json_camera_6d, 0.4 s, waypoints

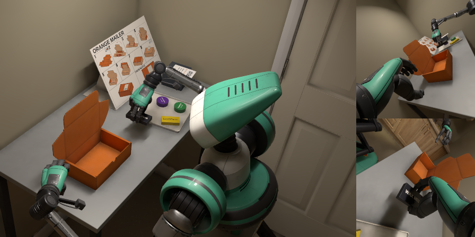R -163 -12 1955, -27 69 67, -44 54 -72, 44, tips 15 17 124, 24 76 125, 7 76 125, -10 42 56, -22 42 51. L -381 207 1558, -8 25 96, -8 96 -26, 57, tips 14 -11 124, 21 -83 125, 4 -83 125, -12 -84 121, -27 -86 109. Base. Camera 2158, 12 -76 -64
{"right": {"position": [-0.163, -0.012, 1.955], "rotation": [0.857, 0.492, -0.152, -0.435, 0.536, -0.723], "gripper": 0.044, "thumb": [0.015, 0.017, 0.124], "index": [0.024, 0.076, 0.125], "middle": [0.007, 0.076, 0.125], "ring": [-0.010, 0.042, 0.056], "little": [-0.022, 0.042, 0.051]}, "left": {"position": [-0.381, 0.207, 1.558], "rotation": [0.993, 0.099, 0.058, -0.081, 0.963, -0.259], "gripper": 0.057, "thumb": [0.014, -0.011, 0.124], "index": [0.021, -0.083, 0.125], "middle": [0.004, -0.083, 0.125], "ring": [-0.012, -0.084, 0.121], "little": [-0.027, -0.086, 0.109]}, "base": [0.000, 0.000, 0.000]}

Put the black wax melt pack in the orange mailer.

{"right": {"position": [-0.245, 0.055, 1.840], "rotation": [0.827, 0.527, -0.195, -0.491, 0.507, -0.709], "gripper": 0.030, "thumb": [0.017, 0.043, 0.118], "index": [0.023, 0.063, 0.123], "middle": [0.005, 0.063, 0.121], "ring": [-0.010, 0.042, 0.056], "little": [-0.021, 0.041, 0.052]}, "left": {"position": [-0.381, 0.207, 1.557], "rotation": [0.993, 0.099, 0.058, -0.080, 0.963, -0.259], "gripper": 0.057, "thumb": [0.015, -0.011, 0.124], "index": [0.021, -0.084, 0.125], "middle": [0.004, -0.083, 0.125], "ring": [-0.012, -0.084, 0.121], "little": [-0.027, -0.086, 0.109]}, "base": [0.000, 0.000, 0.000]}
